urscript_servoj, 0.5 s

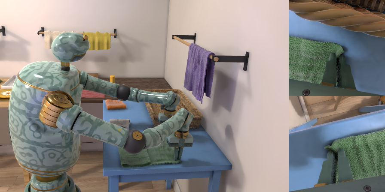R joints 78 14 -60 61 102 -123 -9, 617 -132 15, -4 1 -100, -100 1 4, 6. L joints 80 10 -62 55 102 -121 -11, 624 112 15, -5 0 -100, 100 -1 -5, 4. Torso joints 236. Base. Camera 263 -1225 715, 16 93 -33, 99 -15 4
servoj([1.3652, 0.2426, -1.0399, 1.0571, 1.7876, -2.1479, -0.1505]) # right
rq_move(241) # right
servoj([1.4027, 0.1734, -1.0790, 0.9580, 1.7721, -2.1068, -0.1980]) # left
rq_move(245) # left
set_torso([0.236])
set_base([0.000, 0.000, 0.0000])

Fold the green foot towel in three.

servoj([1.3597, 0.3041, -1.0525, 1.2109, 1.8190, -2.1732, -0.0532]) # right
rq_move(239) # right
servoj([1.3896, 0.2498, -1.0917, 1.1445, 1.8077, -2.1390, -0.0743]) # left
rq_move(255) # left
